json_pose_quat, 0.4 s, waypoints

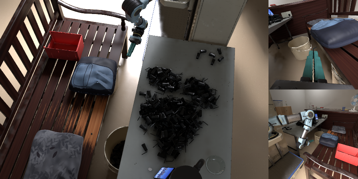R 558 -364 461, 94 -19 -29, -27 -92 -27, 3. Camera 1725 -94 2080, -48 -10 -87, -19 98 0
{"arm": {"position": [0.558, -0.364, 0.461], "rotation": [0.024, -0.780, 0.194, -0.595], "gripper": 0.003}}

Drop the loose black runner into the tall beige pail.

{"arm": {"position": [0.533, -0.391, 0.317], "rotation": [-0.060, -0.711, 0.330, -0.619], "gripper": 0.000}}
